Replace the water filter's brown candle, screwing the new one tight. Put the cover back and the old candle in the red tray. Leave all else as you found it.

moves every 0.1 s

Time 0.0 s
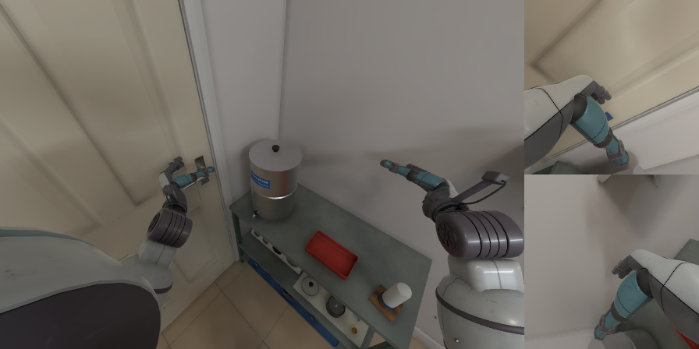C542 R602590359461509592585543532119t521486652i530630654m506630655e604648214 L440607383543506590590491457119t521513652i530370654m506370654e401651228

hold
R501500500 L501500500
R503500499 L503500500 B500502501
R506500497 L506500499 B500504501
R508500496 L508500499 B499506502
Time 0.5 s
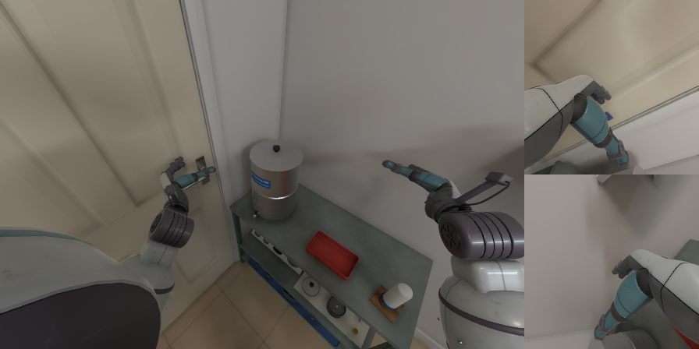C542 R603590359461509592585543531119t521486652i530630654m506630655e605648213 L442607383543506590590491457119t521513652i530370654m506370654e402652228

R509500496500501500500 L510500499500501500500 B499508503
R512500495 L512500498 B499510504
R514500493500501500500 L514500497500501500500e506503502 B499512504
R516500493500501500500 L517501498500501500500e508504502 B499513504
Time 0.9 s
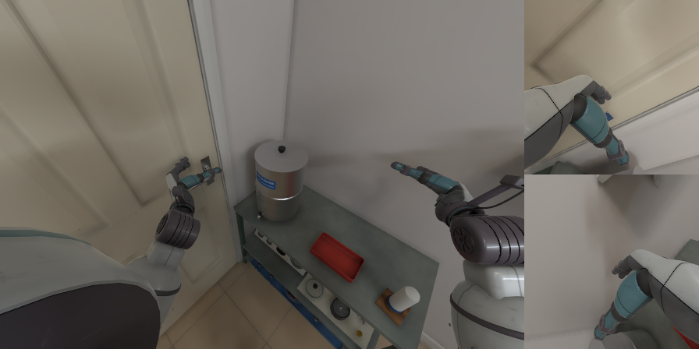C542 R609590356462509592585543531119t521486652i530630654m506630655e607647210 L447606382544506589590491456119t521513652i530370654m506370654e406653229

R518501492 L519501498e510505502 B498514505
R520499491500501500500 L520499497500501500500e513505503 B498515506
R521500489500501500500 L522500496e514505503 B498516506
R520500489500502500500 L522500496500502500500e515505501 B499517506
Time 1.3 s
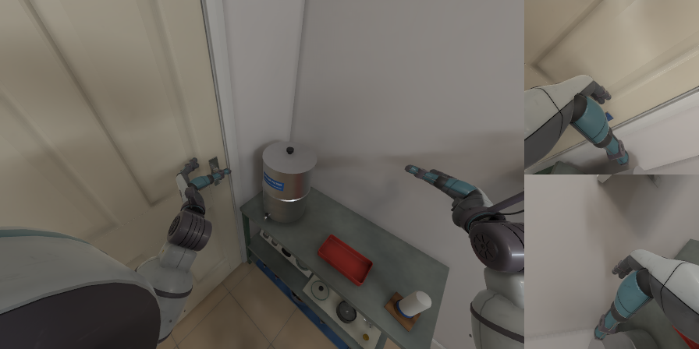C542 R617590353464509593585543530119t521486652i530630654m506630655e611645205 L456607381545506589589491455119t521513652i530370654m506370654e411655230

R521501490 L522500497e515505501 B498518506
R522501490 L523500496e515505501 B498518506
R522499490500501500500 L522499496500501500500e515506501 B498517506
R521500489 L522500495500502500500e515505500 B499516506
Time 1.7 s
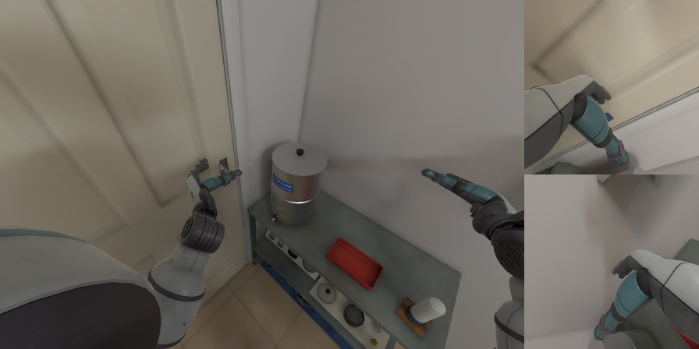C542 R625590349465509593586543528119t521486652i530630654m506630655e614643199 L464607380546506588588491454119t521513652i530370654m506370654e417658231

R520501489500502500500 L522500496e514504500 B498516506
R520499490 L521499497e513504501 B498515505
R517500491 L518500497500501500500 B498514505
R515501492500501500500 L516501496 B499513505
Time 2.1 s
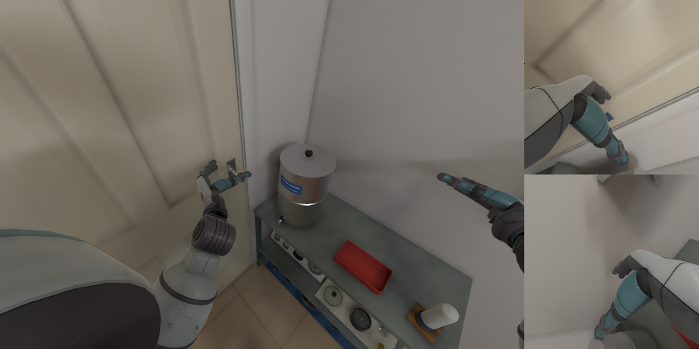C542 R633590344466509594586543527119t521486652i530630654m506630655e617640193 L473607378548506587588491453119t521513652i530370654m506370654e423659231

R514500493 L516499496 B499512504
R512500494e506495492 L513500498500501500500 B499510503
R511500495e506495492 L510501499 B499508503
R508500496500501500500e504496494 L508500498 B500506503
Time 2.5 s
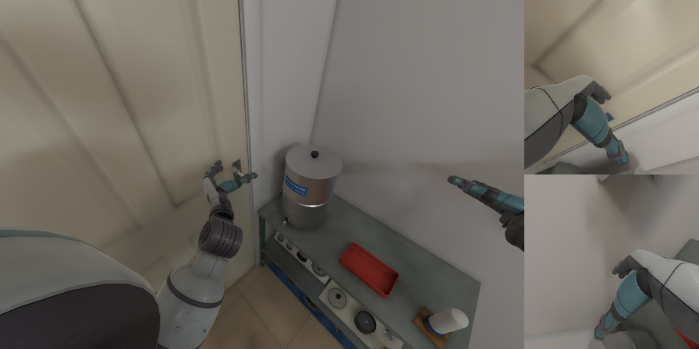C542 R637590342467509594587543526119t521486652i530630654m506630655e619639189 L478607376549506587587491452119t521513652i530370654m506370654e427660230

R505499497e501498497 L505499498
Re500499498 L503500500 B500502500
L502501500500501500500
hold
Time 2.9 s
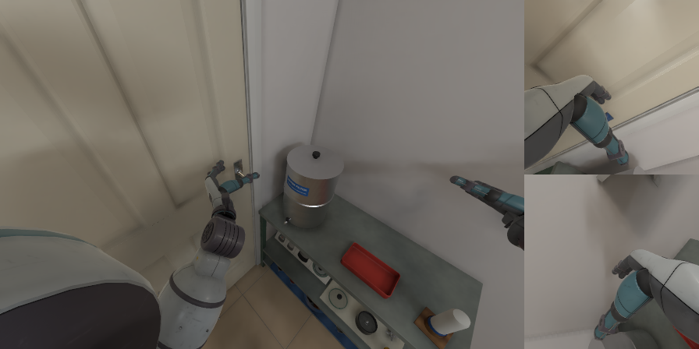C542 R638590342468509594587543526119t521486652i530630654m506630655e618638189 L479607376549506587587491451119t521514652i530370654m506370654e428660230

hold
hold
hold
hold
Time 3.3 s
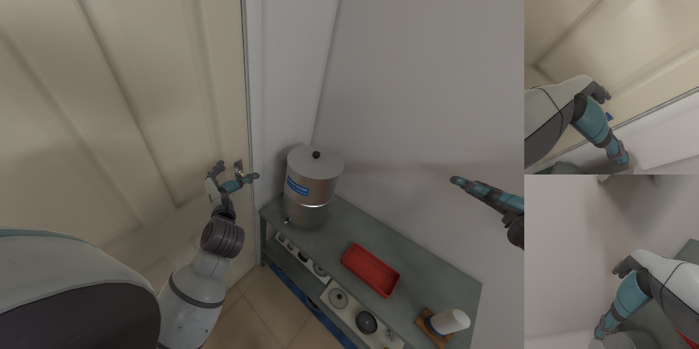C542 R638590342468509594587543525119t521486652i530630654m506630655e619638189 L479607376550506587587491451119t521514652i530370654m506370654e427660230

Li499500500m500504500
Li497500500m500529496
Li494500499m501562475
Li493500499m502563452
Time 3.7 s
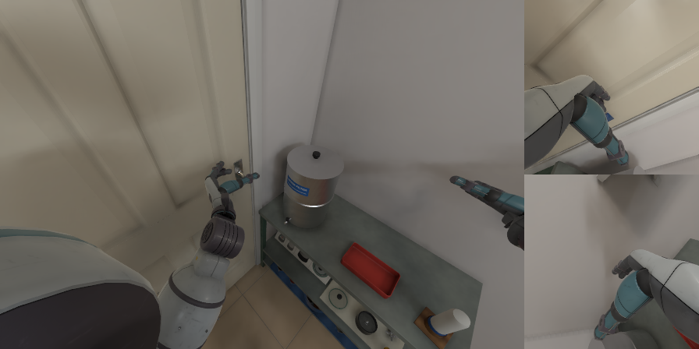C542 R638590342468509594587543526119t521486652i530630654m506630655e619638189 L479607376550506587587491451098t521514652i525371653m506419640e427660230

Lm502539449
Lm502515469
Lm501504489
Lm500502493
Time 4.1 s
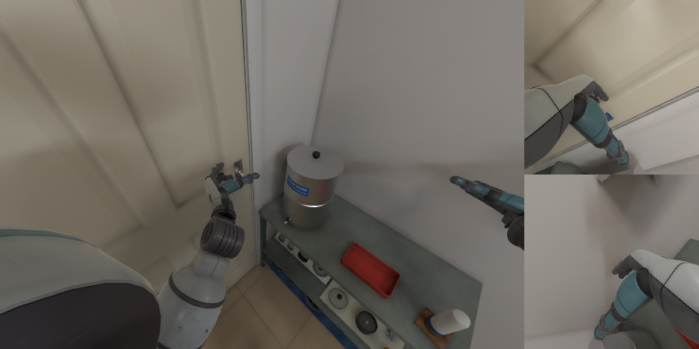C542 R638590342468509594587543526119t521486652i530630654m506630655e619638189 L479607376550506587587491451086t521514652i522371653m508445598e427660230

hold
hold
hold
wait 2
L518501509498505503500t500498501i500509502e484500528
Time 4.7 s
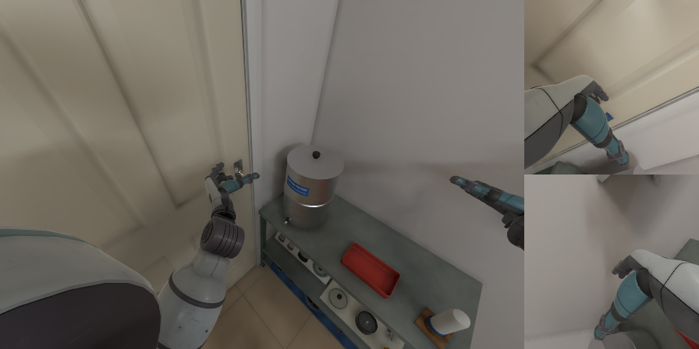C542 R638590342468509594587543526119t521486652i530630654m506630655e619638189 L479607376550506587587491451085t521514652i522371653m508445593e427660230

L536503518495509507500t500494501i500513502e473499555
L545504525493512510500t500491501i500514501e486500560
L545505525493512510500t500489501i500512500e501500553
L546505523493513510500t500489501i500510500e505499551
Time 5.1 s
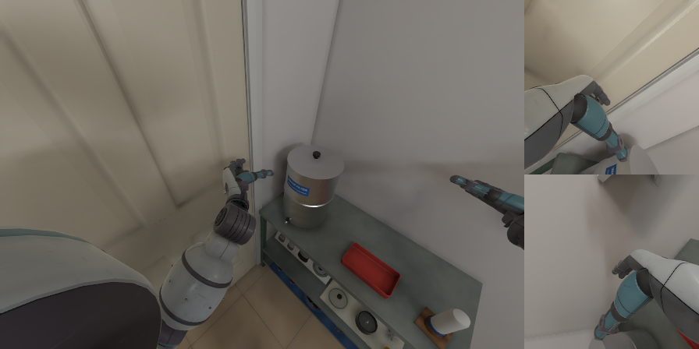C542 R639590342468509594587543526119t521486652i530630654m506630655e619638189 L495609385560518578580496440068t521505654i522387654m508445593e423660251

L546505522493513510500i500510500e503497555
L545503523493512509500t500496498i500510500e505494557
L546505524493512509500t500494499i500506500e508491556
L546505524493513509500t500491500i500505500e510489555
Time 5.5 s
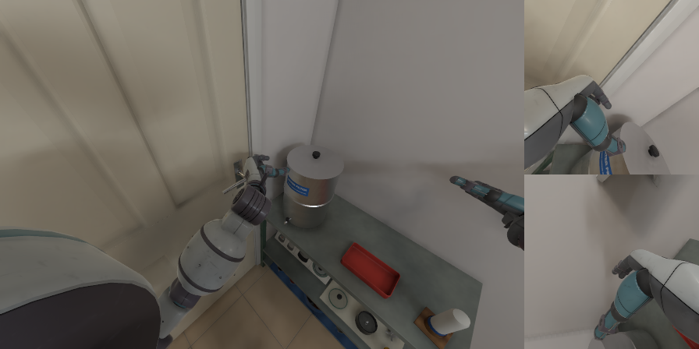C542 R638590342468509594587543525119t521486652i530630654m506630655e619638189 L514611393568533565569500428053t522496653i522399654m508445593e426658273

L546505524493513510500t500490500i500505500e513487554
L546505523493513510500t500489500e515486553
L545503523494512509500t500498500e518484550
L539504520494510508500t500490500i501513499m501500497e517485542
